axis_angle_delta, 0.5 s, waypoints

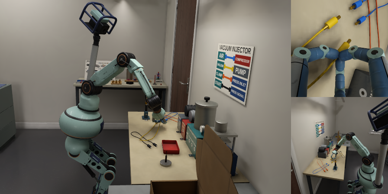R 478 -178 840, 32 58 -75, 94 -6 35, 2, tips 0 -10 132, 6 3 130, -9 6 132. Base. Camera 206 -1767 1439, 9 96 -25, 100 -8 4

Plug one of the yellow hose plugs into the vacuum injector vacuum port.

position: 0.4 -10.8 1.4; rotation: 0.04 -0.03 -1.00 21.5; gripper: 0.0; thumb: 0.0 0.8 -0.5; index: -0.7 -0.3 -0.4; middle: 1.0 -0.7 -0.8
base: 0.0 0.0 0.0
